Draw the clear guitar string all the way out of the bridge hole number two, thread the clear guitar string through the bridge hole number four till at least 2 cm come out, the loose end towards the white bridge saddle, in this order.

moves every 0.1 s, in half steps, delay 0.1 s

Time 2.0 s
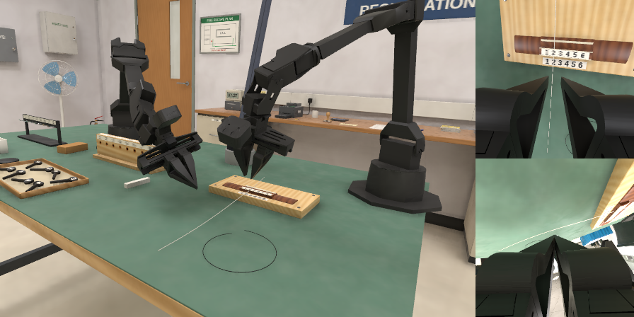C515 R480552400567558453572467561000 L508548405493597521580519443015

hold
R509484494497500496500 L494506503
R517480491495498493500 L492514503501502504500
R526480489494498491500 L489528504
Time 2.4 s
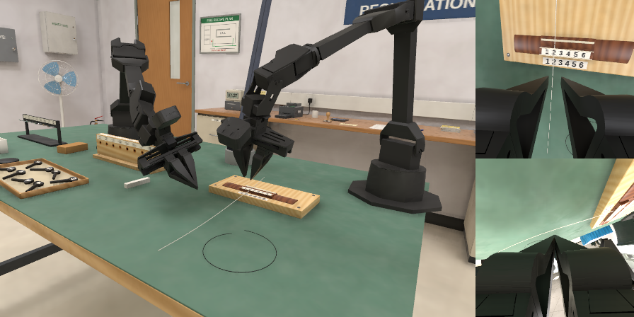C515 R481553400567557453572466561000 L508549405492597521580519443015

R534480486494496489500 L485538505501504506500
R538484487496496489500 L483548505
R538486487496496489500 L483550507
R534486488496496489500 L485542507501502504500
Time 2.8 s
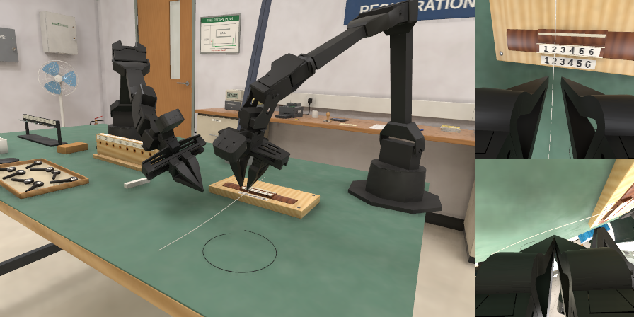C515 R484553398570554454569463562000 L506556405491597522578520441015

R528482489 L487532506
R521480490 L491518504501502504500
R513478492495498495500
hold
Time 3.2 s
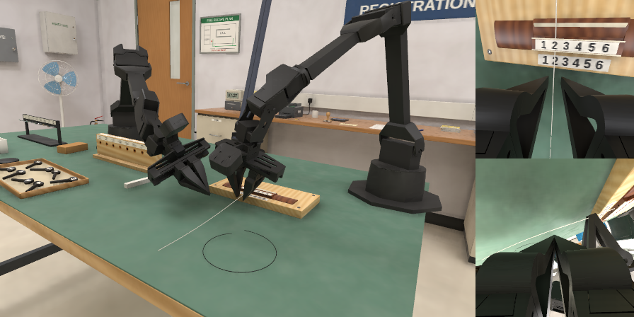C515 R487554398572552455567462563000 L504561406490597522578521441015

hold
L496498503500500502485
hold
hold
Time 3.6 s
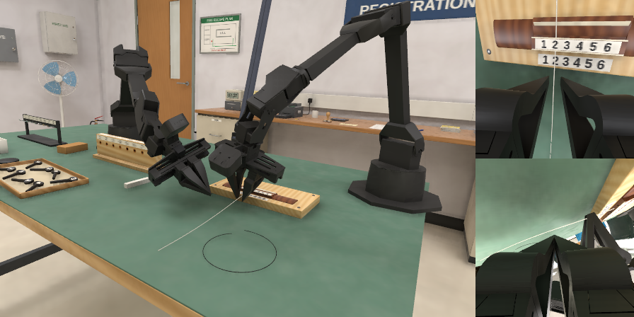C515 R488554398573552455567461563000 L504561406490597522578522441009

hold
L496496501
L490492490
L484488477498502502500
